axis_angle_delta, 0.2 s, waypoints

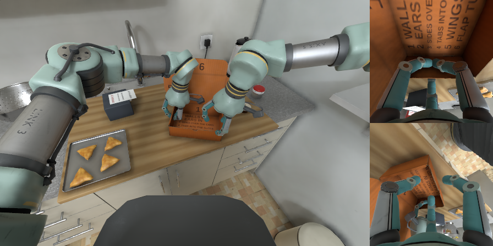R 466 -113 139, 13 17 -98, -56 83 7, 52, tips 0 -34 147, 30 17 147, -30 17 147. L 569 44 71, 3 18 -98, -92 -37 -10, 4, tips 0 9 143, 7 -2 143, -12 -6 144. Base. Head 0 47. Camera 106 -2 527, 68 0 -73, 0 -100 0

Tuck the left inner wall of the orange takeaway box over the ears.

right position: -2.2 3.9 -0.3; rotation: -0.26 -0.31 0.91 22.4; gripper: 5.2; thumb: 0.0 0.0 0.0; index: 0.0 0.0 0.0; middle: 0.1 0.0 0.0
left position: 0.0 0.1 -0.2; rotation: -0.81 0.59 -0.04 0.2; gripper: 0.0; thumb: 0.0 -0.2 -0.1; index: -0.4 0.0 -0.2; middle: 0.7 0.3 -0.3
base: 0.0 0.0 0.0
head: -0.1 0.0
